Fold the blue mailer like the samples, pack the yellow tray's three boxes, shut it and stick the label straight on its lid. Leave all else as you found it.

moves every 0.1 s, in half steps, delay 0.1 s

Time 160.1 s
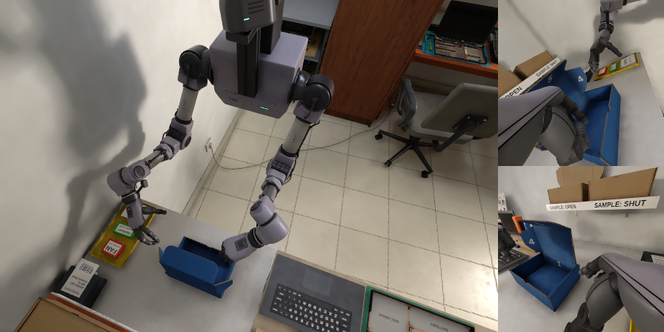C557 R418741338561579492488500401096t515488623i525601626m505607625r484606622l460601604e425728436 L485740314477597493593524529010t519465610i523428629m505451600r489461585l474465570e533729395

Lt498526500m500466507r496449514l487439513
Lt499511498m500484500r498475501
Lm500491500r499487498l497488496
Lm500496500
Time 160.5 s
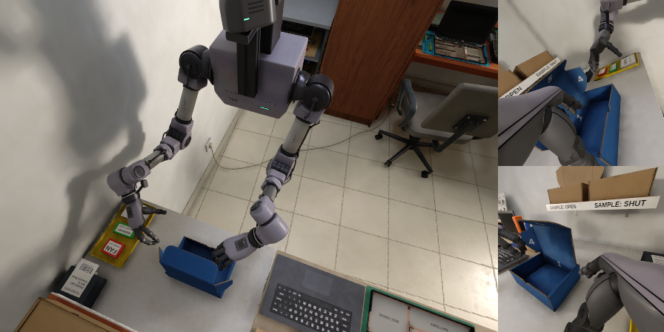C557 R418741338561579492488500401096t515488623i525601626m505607625r484606622l460601604e425728436 L485740314477597493593524529096t515511623i525399626m505398626r484400623l461402605e533729395

Ll500499500
Ll500498499
R503498505502502503500t500508501i500499500m500496500r500497500l501497502 L507502501502500503500t500497501i500501500m500503500r500503500l500501500
R508494514504504511500t500509501i500498500m500492500r501493500l501496502 L519504501508496510500t500493502i500504500m500507500r501507500l501504502
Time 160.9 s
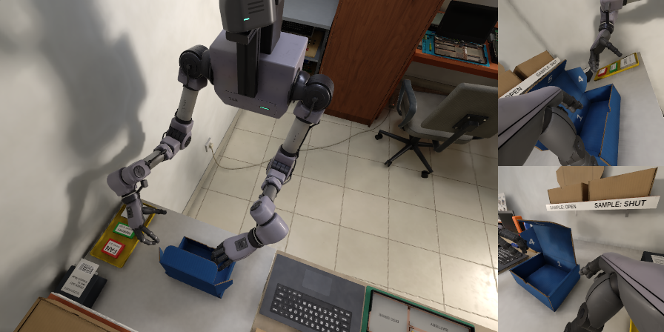C557 R418741338561579492488500401096t515488623i525601626m505607625r484606622l460601604e425728436 L485740314477597493593524529096t515512623i525399626m505394626r484394622l460399604e533729395

R514492522505506518500t500508501i500499499m500494500r501490500l501496502 L528506501511494512500t500490501i499507499m500510499r501510500l501506503
R515492523504506519500m500494500r500496500 L530506500512492514500t500489501i500505499m500511500r501511500l501506503
R517492530505506522500m500495500r500496500 L524506498511492516500t500489500i500503498m500511500r501511500l501505503
R518490540508508530500i500504498l500499501 L524504498511492516500t500490500i500504499m500511501r501511500l501506503
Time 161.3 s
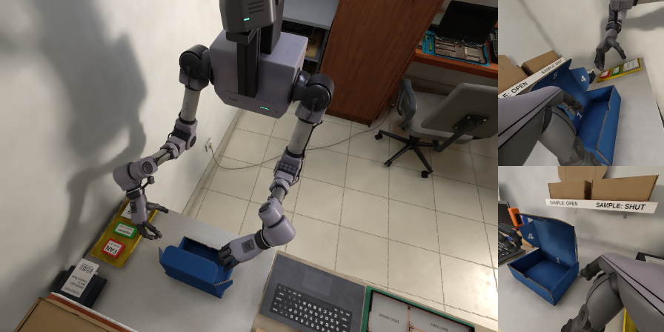C557 R420740342552585492484501401085t515498624i525595627m505599625r485597622l461597606e430731437 L489741315469595498589529534081t515502625i525408627m505404625r485405622l462404606e542731395

R512490555511512535500t500504500i501506498m500499500l501498501 L525504500511492515500t500490500i499507500m500511500r501510500l502508502
R499494567510512538500t500511501i500503499m500499500 L527504499511492515500t500490500i499509500m500511500r501510500l502509501
R478502579511512535500t500499500i501506498 L522504499511494516500t500490500i499510500m500511500r501511500l502510500
R461508586511510535500i500503498 L522502499511494516500t500491500i499510500m500511500r501511500l502510500
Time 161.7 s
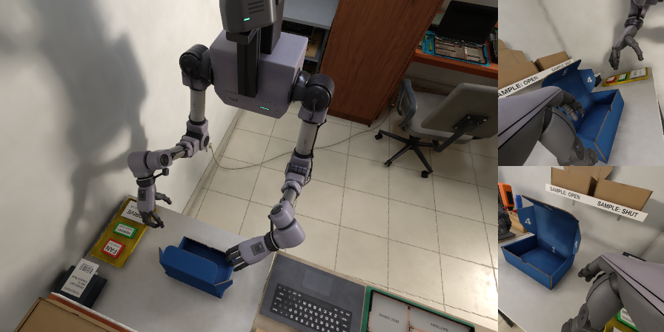C557 R420738352531595493476501403079t515502625i525596627m505596625r485596622l462594607e445734439 L494742315459591503583536542059t515490625i524415626m505418625r486418622l464414609e554733395

R450512594511510535500t500494499i500504498 L524502498513492516500t500491500i499511500m500505500r500505500l502510500
R446514596511510535500i500503498 L525502500512492514500t500491500i499505500m500505500r500505500l501506500
R456510577508508527500i500504498 L518502499509494511500t500497500i499505500m500504500r500504500l501505500
R478504538i500504498 L509500500504496507500t500497500i500504500l501504500
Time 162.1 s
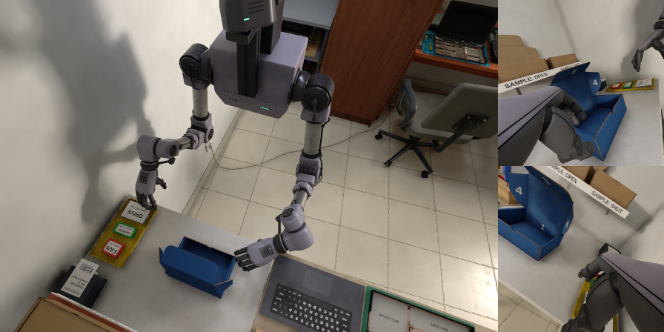C557 R410741371506600498468500405081t515498624i525595627m505595625r485596622l462594607e447737453 L498742315449585509577541549037t515479625i523427626m505427626r487427622l466426609e565733395

Rt500505501i501507498m500499500 Lt500496499i500505499m500502499
R499500498501500502500t501511501i501503499m500497500 Lt500498500i500502500m500501500l500501500
Rt500499500i501506498m500501500 Lt500499500
Ri500503498
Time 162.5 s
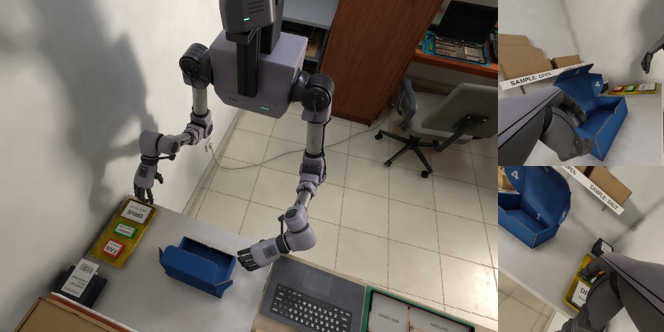C557 R407741376500600500466500406077t515503625i525596627m505594625r485596622l462594607e446737458 L499742314446584509575543551028t515475624i522431625m505431625r487431622l467430609e568732396

Ri500504498
Ri500503498 B501503500
Ri500504498 B504513500
B508526500
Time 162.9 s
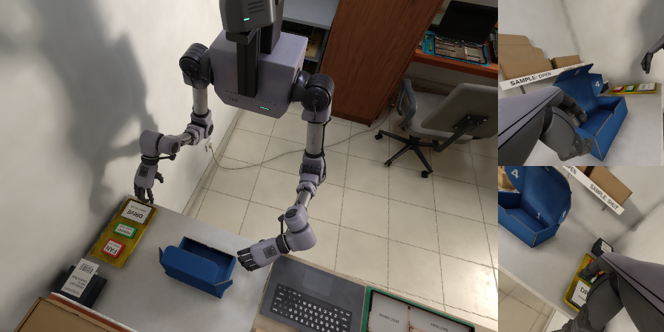C557 R407741376500600500466500406082t515499624i525595627m505596625r485596622l462594607e447737458 L499742315446584509575543551029t515475625i522431626m505431626r487431622l467430609e568732395

R506502494t500504500i501507498m500499500 B512541500
Rt501510501i501504499m500497500 B515551499
Rt501516501i501500500m500496500 B517557499
Rt500496500i500501499m500501500 B519561499
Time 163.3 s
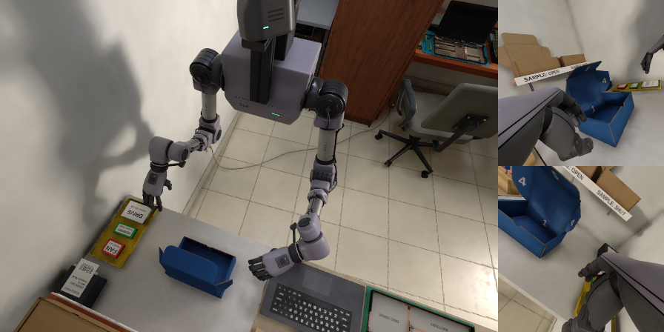C557 R419741366500600500466500406079t515502625i525597627m505595625r485596622l462594607e459737448 L512742305446584509575543551029t515475625i522431626m505431626r487431622l467430609e580732386

Ri500499498 B518560500
B517556500
B514547499
Ll500501500 B511537499
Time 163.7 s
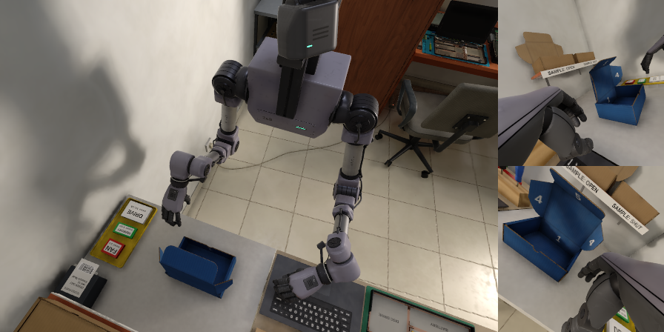C557 R440741351500600500466500406080t515500625i525594626m505595625r485596622l462594607e480737433 L533742289446584509575543551029t515475625i522431626m505431626r487431622l467430609e601732370

B507522500
B503509500
L495502503
hold
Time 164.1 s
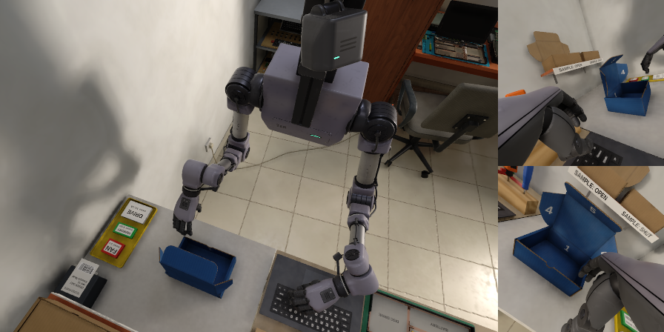C557 R450741344500600500466500406082t515499625i525595625m505595625r485596622l462594607e489737426 L542742282446584509575543551029t515475625i522431626m505431626r487431622l467430609e610732363

hold
hold
hold
hold
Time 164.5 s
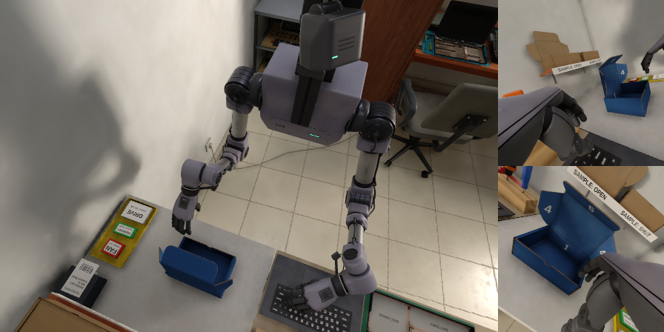C557 R449741344500600500466500406082t515498625i525595625m505595625r485596622l462594607e489737426 L541742283446584509575543551029t515475625i522431626m505431626r487431622l467430609e609732363

R460506511
R419510522
R392510533
R394512532
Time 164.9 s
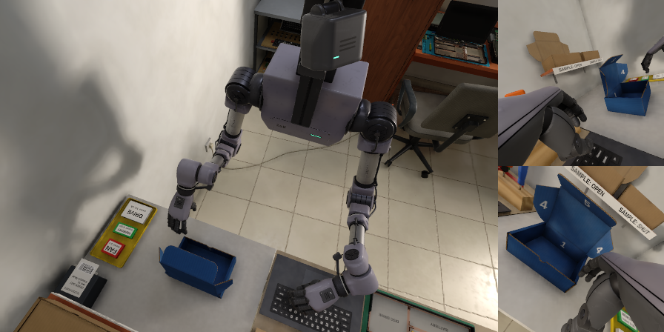C557 R441742346500600500466500406082t515498625i525595625m505595625r485595622l462594607e474734434 L541742282446584509575542551029t515475625i522431626m505431626r487431622l467430609e610732363

R404514529
R401514528
R397512530
R397512530
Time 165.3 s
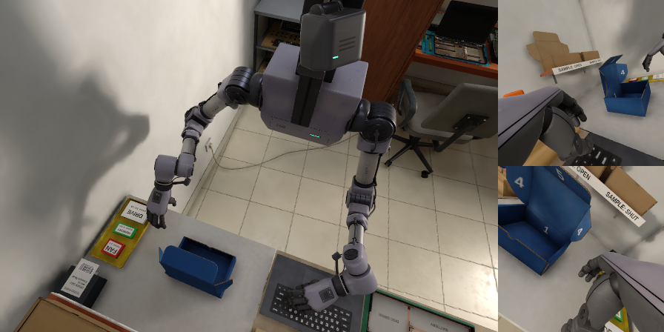C557 R420745352500600500466500406082t515498625i525595625m505595625r485595622l462594607e442714454 L541742283446584509575543551029t515475625i522431626m505431626r487431622l467430609e610732363

R399512529
R403512527
R405516528
R413522528500500500500
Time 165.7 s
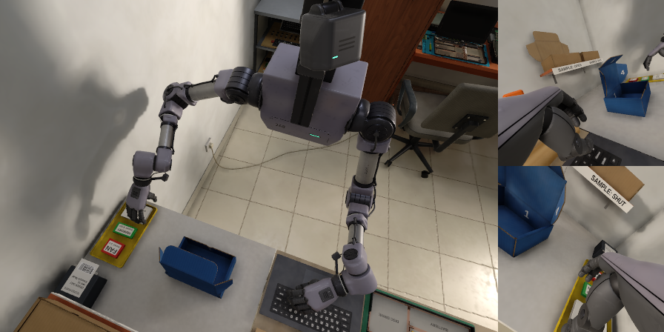C557 R399748358500600500466500406082t515498625i525595625m505595625r485595622l462594607e426691460 L541742283446584509575543551029t515475625i522431626m505431626r487431622l467430609e610732363

R423530527
R436532524
R460524515
hold
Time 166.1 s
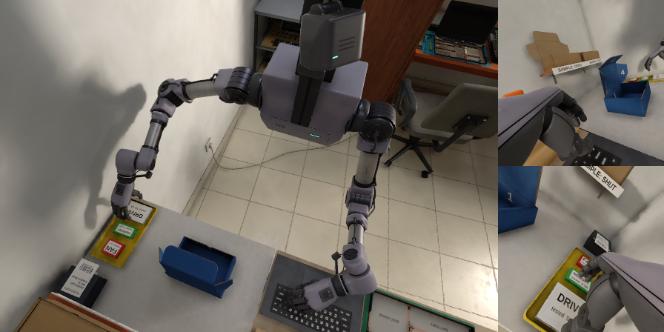C557 R383753363500600500466500406082t515498625i525595625m505595625r485595622l462594607e423687459 L541742283446584509575543551029t515475625i522431626m505431626r487431622l467430609e610732363

hold
hold
R500520500
R500540500
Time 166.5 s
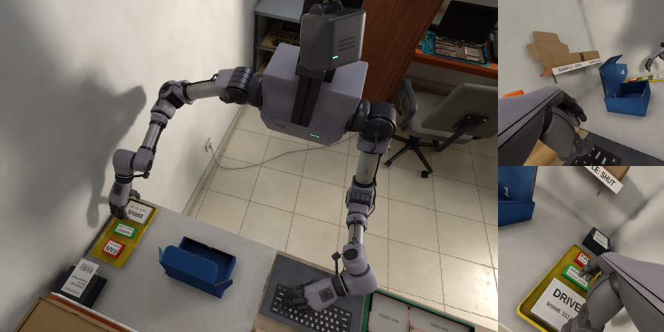C557 R381754364500600500466500406082t515498625i525595625m505595625r485595622l462594607e424689458 L541742283446584509575543551029t515475625i522431626m505431626r487431622l467430609e610732363

R503550498
R502544499
R500534500
R499522498
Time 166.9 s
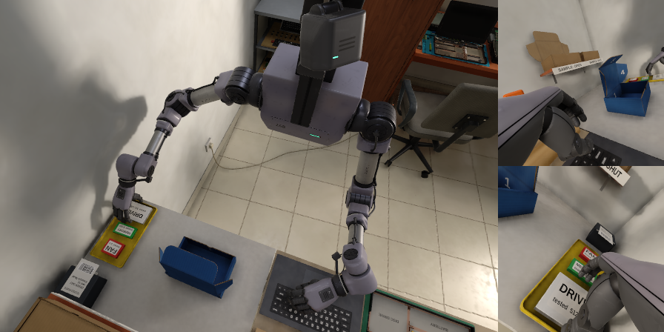C557 R381763363500600500466500406082t515498625i525595625m505595625r485595622l462594607e429699456 L541742283446584509575543551029t515475625i522431626m505431626r487431622l467430609e610732363

R498512492
R495504487
R494500485
R495504487
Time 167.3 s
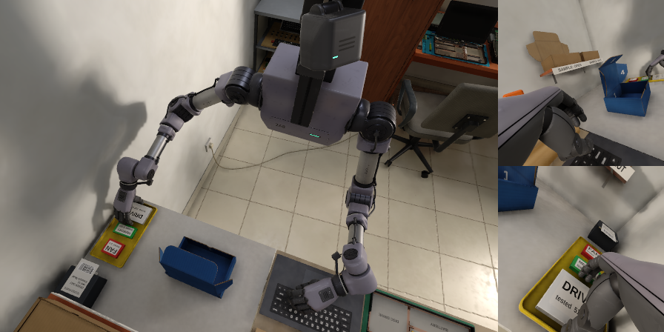C557 R381766362500600500466500406082t515498625i525595625m505595625r485595622l462594607e431703453 L541742283446584509575543551029t515475625i522431626m505431626r487431622l467430609e610732363

R497512490
R498516497
R499512498
hold
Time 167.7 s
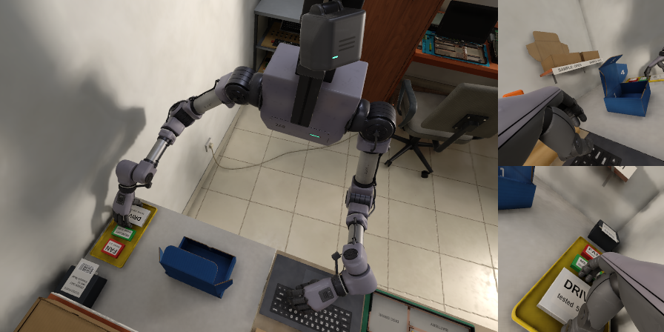C557 R380768360500600500466500406082t515498625i525595625m505595625r485595622l462594607e433707449 L541742283446584509575543551029t515475625i522431626m505431626r487431622l467430609e610732363

hold
hold
Rt500503500i500496500m500496500r500498500l501497501
Rt500504500i499494500m500494500r500496500l501496502
Rt500504500l501495502
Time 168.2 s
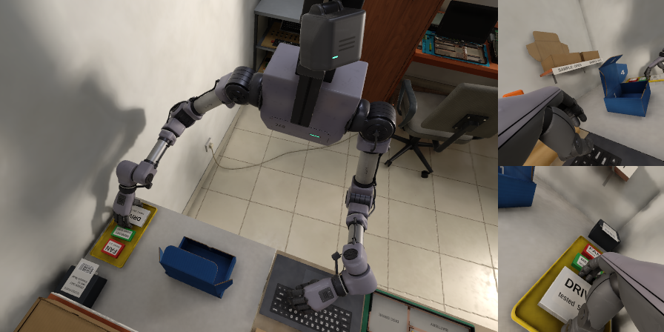C557 R380769360500600500466500406081t515498625i525594625m505595625r485595622l462593607e433707449 L541742283446584509575543551029t515475625i522431626m505431626r487431622l467430609e610732363

Rt500504500i499494500m500495501r500496500l501495501
Rt500499500i500499500m500495500r500496500l501495501
Rr500496500l501495500
Rt500502500i500498500m500501500r500495500
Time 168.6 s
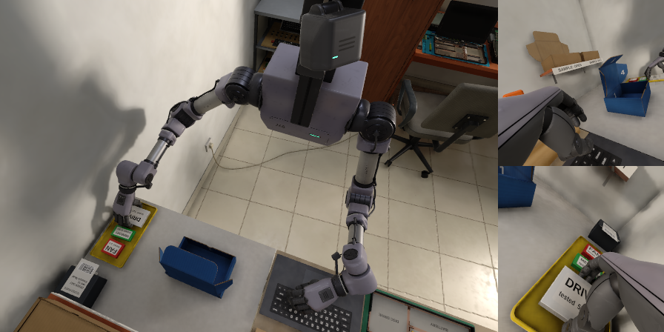C557 R380768360500600500466500406074t515500624i524589625m505589625r485589622l464585610e433707449 L541742283446584509575543551029t515475625i522431626m505431626r487431622l467430609e610732363

Rt500508500i500496500m500501500r500494500
Rt500513500i500494500m500499500r500500499
Rt500514500i500494500r500499500
Rt500513501
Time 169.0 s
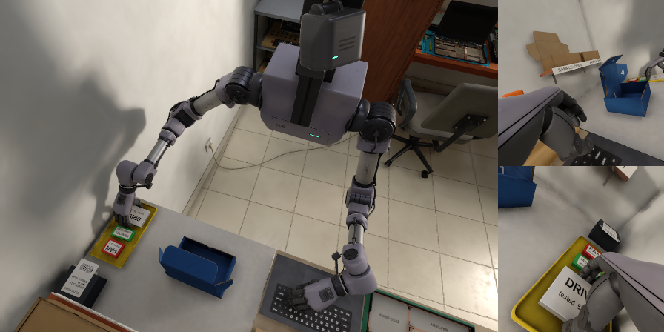C557 R380769360500600500466500406072t515502624i524588625m505589625r486588622l464583609e433707449 L541742283446584509575543551029t515475625i522431626m505431626r487431622l467430609e610732363

Rt501513500i499492500m500496500l500499500
Rr500498500
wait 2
R502490503
R503478505
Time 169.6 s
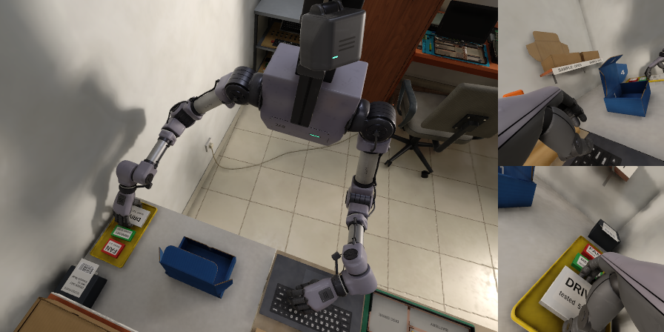C557 R380768360500600500466500406071t515502624i524588625m505589625r486588622l465582609e433707449 L541742283446584509575543551029t515475625i522431626m505431626r487431622l467430609e610732363

R503460505
R510446497
R533446481500496500500
R563456465500494500500
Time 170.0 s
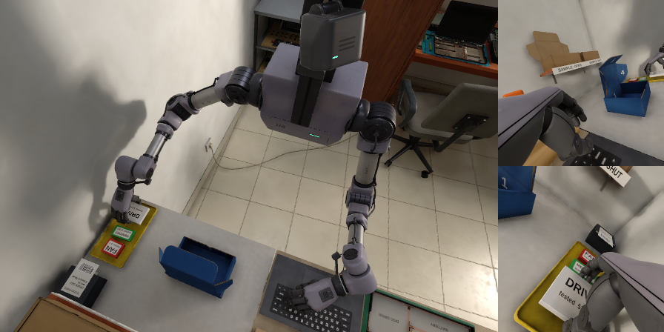C557 R382760360500600500466500406071t515502624i524588625m505588625r486588622l465582609e430701453 L541742283446584509575543551029t515475625i522431626m505431626r487431622l467430609e610732363

R585466455499492498500
R591470449499492498500
R593470448500492500500
R594470447500492500500
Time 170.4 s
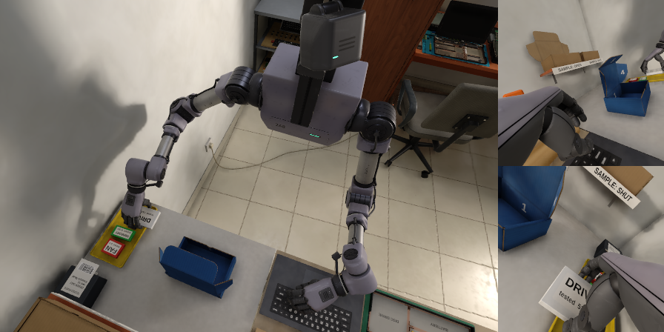C557 R399753351500600500471500404071t515502624i524588625m505588625r486588622l465582609e432705452 L541742283446584509575543551029t515475625i522431626m505431626r487431622l467430609e610732363

R593474448502492499500
R594476447502492499500
R594484447500494500500
R596492446499494498500
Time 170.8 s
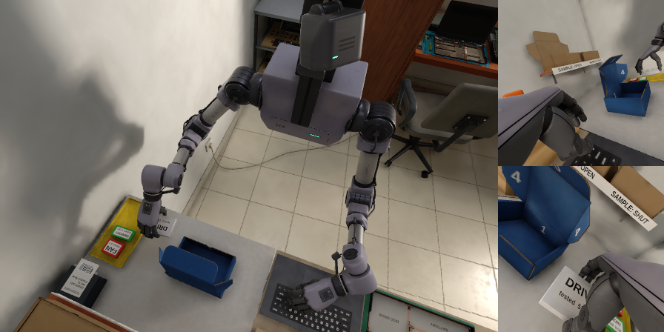C557 R418747341500600500477500403071t515502624i524588625m505588625r486588622l465582609e446720440 L541742283446584509575543551029t515475625i522431626m505431626r487431622l467430609e610732363

R596498446
R593498446500496500500
R591500445500496500500
R588500444500496500500
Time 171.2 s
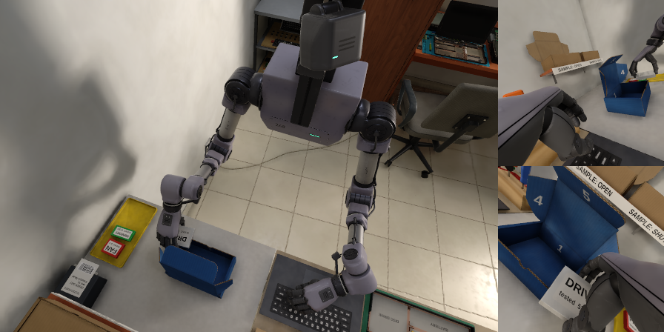C557 R438747330500600500479500402071t515502624i524588625m505588625r486588622l465582609e470733421 L541742283446584509575543551029t515475625i522431626m505431626r487431622l467430609e610732363

R571504442
R554506440
R538508437500498500500
R530508442
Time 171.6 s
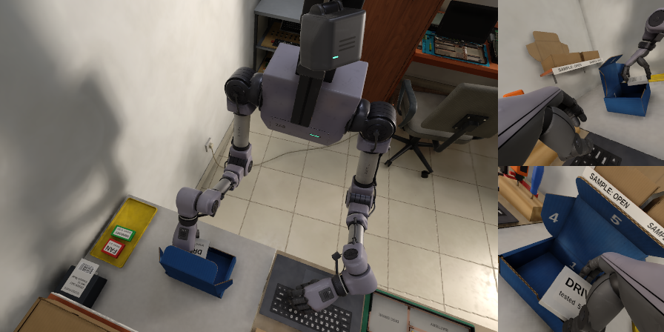C557 R452748318500600500481500402071t515502624i524588625m505588625r486588622l465582609e493734405 L541742283446584509575543551029t515475625i522431626m505431626r487431622l467430609e610732363

R518506462
R508502486
hold
hold
